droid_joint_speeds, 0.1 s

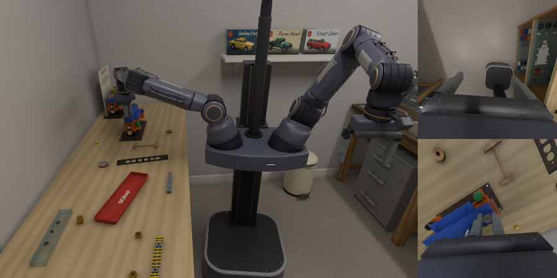R joints 83 49 -76 67 64 84 139, -168 -684 148, 0 1 -100, 96 -28 0, 20. L joints -7 23 0 78 -20 83 10, 494 237 321, 0 0 -100, 0 -100 0, 110. Torso joints 574. Base. Camera 1123 -156 697, -88 -5 -47, -6 100 1

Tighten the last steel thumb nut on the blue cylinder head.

[0.00, 0.00, 0.00, 0.00, 0.00, 0.00, 0.00, 0.69, 0.00, 0.00, 0.00, 0.00, 0.00, 0.00, 0.00, 0.00, 0.000, 0.000, 0.000, 0.00]
